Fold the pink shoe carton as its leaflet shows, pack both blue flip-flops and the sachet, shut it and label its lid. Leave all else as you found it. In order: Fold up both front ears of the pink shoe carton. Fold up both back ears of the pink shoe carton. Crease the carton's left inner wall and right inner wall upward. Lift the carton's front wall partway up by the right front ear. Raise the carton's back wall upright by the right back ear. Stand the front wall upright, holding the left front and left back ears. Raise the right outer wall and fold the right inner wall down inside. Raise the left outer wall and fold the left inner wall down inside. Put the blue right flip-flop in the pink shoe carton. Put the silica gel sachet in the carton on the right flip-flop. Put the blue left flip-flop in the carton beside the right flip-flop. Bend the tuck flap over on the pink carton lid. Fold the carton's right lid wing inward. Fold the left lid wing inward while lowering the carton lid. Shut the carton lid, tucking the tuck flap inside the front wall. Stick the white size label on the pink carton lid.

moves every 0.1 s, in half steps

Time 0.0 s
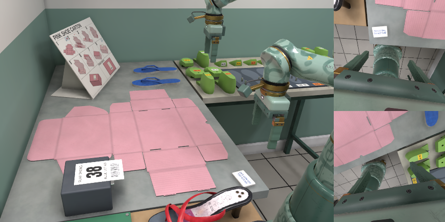C528 R547580521500600501492499600110e611506551 L574602414500600500492500600110e638546380

hold
Le494500491
Le486498476
Le483498468
hold
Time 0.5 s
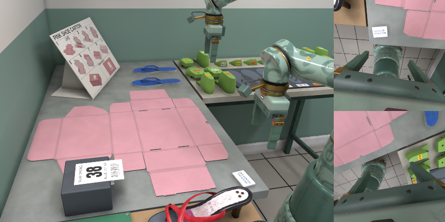C528 R547580521500600500492500600110e611506551 L574602414500600499492501600110e635546376

R502498500
hold
hold
hold
hold
B501496501
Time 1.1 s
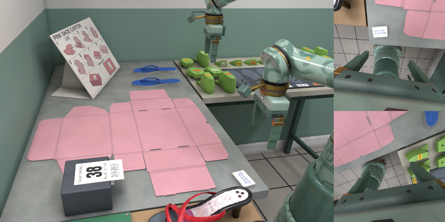C528 R547580521500600501492499600110e611506551 L574602414500600500492500600110e635546375

B504488504
B508478507
B512468510
B515459513
B518452516
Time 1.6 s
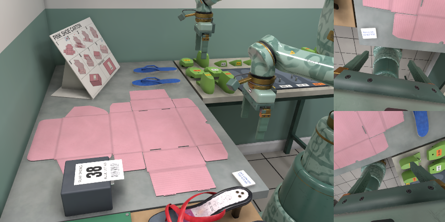C528 R537580532500600501488499599110e601506562 L567602426500600500488500599110e631546388

B520447517
B521444518
B520445518
B520447517
B518451516
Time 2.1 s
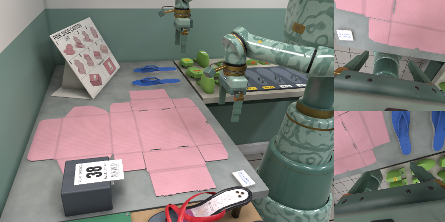C528 R517580552500600500482500598110e579506586 L554602449500600499482501598110e620546414

B516457514
B513466511
L504498497 B509475508
B505485505
hold
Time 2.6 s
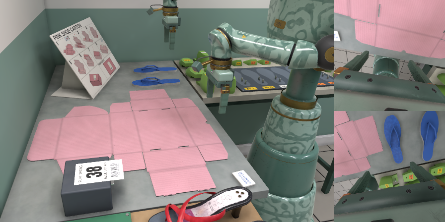C528 R507580562500600500479500598110e566506599 L547602459500600499479501598110e613546429

hold
hold
hold
hold
hold
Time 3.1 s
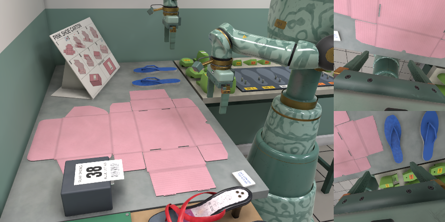C528 R507580561500600500479500598110e566506599 L548602459500600499479501598110e613546429

hold
hold
L500498500
L490492500501502504500
L473478494501504508500e482494475
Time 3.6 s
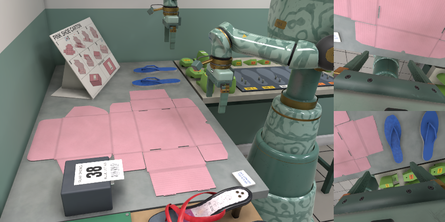C528 R507580561500600500479500598110e566506599 L547601459499600500479500598110e613546429

L458462489502506514500e464486453
L445446485503510518500e453478437
L440436482503512520500e443466422
L445428475501514518500e436450407
L456424465500516514500e434434397
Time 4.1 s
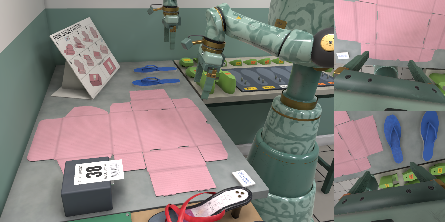C528 R507580561500600500479500598110e566506599 L533587454484599502489496599110e600538410

L474428452501514508500e441420390
L494436438500510500500e451406388
L512442425497504494500e464394392
L528446414496496488500e479390400
L542454412497490482500e495392410
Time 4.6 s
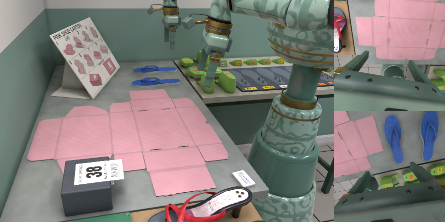C528 R507580561500600500479499598110e566506599 L533569435485599501494498600110e588513382

L549460415499486480500e506400424
L550462423499482482500e516412437
L546468438501482484500e522430450
L539476453502484486500e520448464
L528484471500490490500e513466480
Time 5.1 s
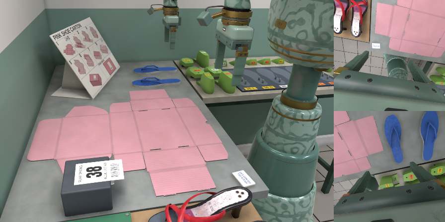C528 R507580561500600500479500598110e566506599 L544561418498600500480500598110e593492366

L514490486501494494500e508482488
Le500494498
L502500500
hold
hold
R501496496
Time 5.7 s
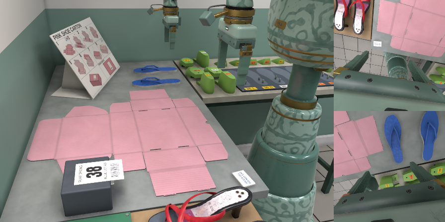C528 R507580561500600500479499598110e566506599 L546560417500600500477500597110e594489365

R502486477498500500500
R507468442e480484491
R516450412496498501500e465472486
R530436398e461464484
R545432403e461460484
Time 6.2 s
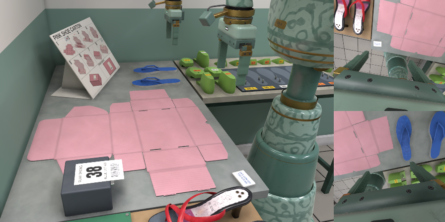C528 R510570544499600498478501597110e560501597 L546560417500600500477500597110e593489365

R548440423502500498500e465458486
R544454448504500497500e471464486
R530472473e485480492
R515490491e493490497
R504498499
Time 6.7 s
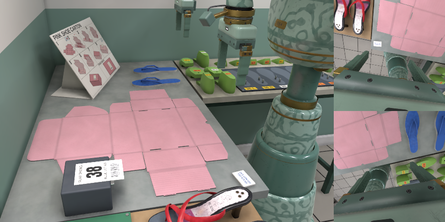C528 R519560532499600500478500598110e554494594 L546560417500600500478500597110e593490365

hold
hold
hold
R502504500 L500504500
R500514500e498516498 L500514500e498514500
R500526500e498526500 L502524500e498526498
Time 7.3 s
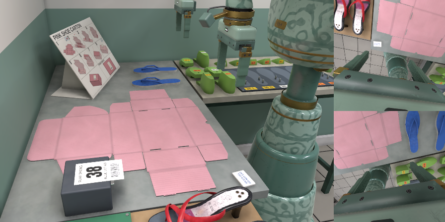C528 R519561532500600500478500597110e554495594 L546561417500600500477500597110e593491365

R500534500e498536500 L502532500e498534498
R500540500e498540500 L500540500e498540498
R502548500e498546500 L500550500e498546500
R502550500e498546498 L500552500e498548500
R500544500e498542500 L500544500e498544498
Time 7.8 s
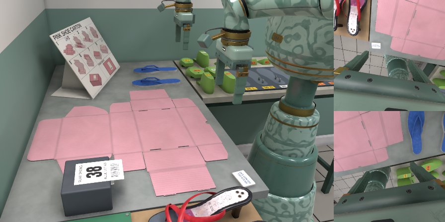C528 R519573532500600500478500598110e553506594 L546573417500600500477500597110e593502365

R500540502e496540501 L500540500e498542498
R500540502e496540501 L500540500e497540496
R500542500e496544501 L502542500e497542496
R500542500e496544501 L502542500e497544496
R502544500500500498500e496544501 L500542500e495544497
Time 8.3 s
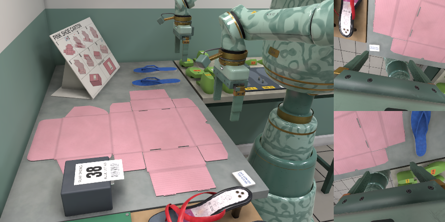C528 R519585532500600500478500598110e552517595 L546585417500600500477500597110e592514364

R502544500e496544501 L500544500e495544497
R500540500e496542501 L502540500e495544497
R500540500e496542501 L502540500e495544497
R500538500e494542501 L500538500e495542497
R500540500e494542503 L500540500e493542497
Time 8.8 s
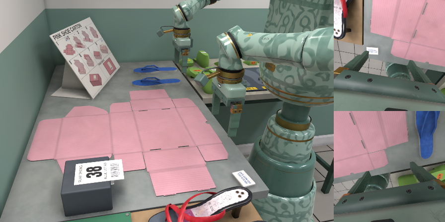C528 R519596532501600500478500597110e551529595 L546596417500600500478500597110e591525363

R500544500e494544503 L500544500e493544497
R502546502e494546501 L502548502e493548497
R502544502e494546503 L502544502e495548497
R500542500e494544501 L500540500e495546495
R500540500e494544501 L500540498e493544495
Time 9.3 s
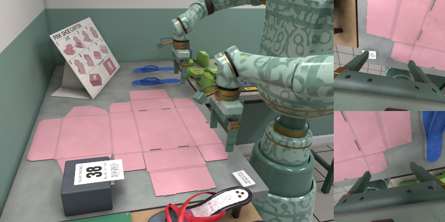C528 R519607532501600500478500598110e550541596 L546607417500600500478500597110e590538362

R500542500e494544501 L500542500e493544495
R502540500e494542503 L502540500e493544495
R502532500e492538503 L500532500e493540493
R502522500e492532503 L500522500e493532493
R500512500500500502500e496518503 L500512500
